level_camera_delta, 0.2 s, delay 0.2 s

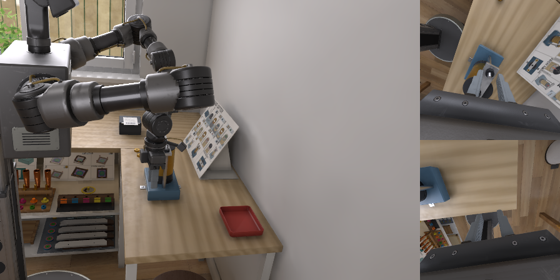R -114 595 1001, 0 100 0, 33 0 -94, 32. L -132 552 1370, 0 100 0, 87 0 49, 31. Base. Camera 1556, 5 39 92, 99 -13 0

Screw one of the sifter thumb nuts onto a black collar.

R500500500500500500500 L463485558499488501500 B500500500
